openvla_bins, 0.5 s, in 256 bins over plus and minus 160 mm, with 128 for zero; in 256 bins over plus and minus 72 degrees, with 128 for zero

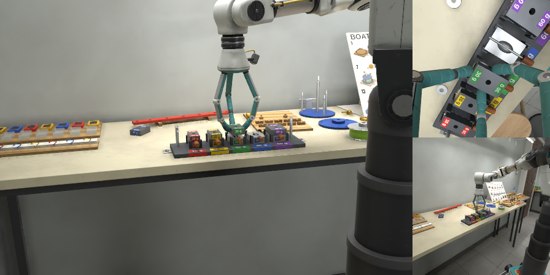R 75 -31 1173, 4 97 25, 19 24 -95, 33, tips 0 -20 199, 21 13 199, -21 12 199. Base. Camera 342, -3 -96 -27

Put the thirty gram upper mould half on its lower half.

127 129 128 128 128 128 25 128 128 128 128 128 128 128 128 128 128 128 128
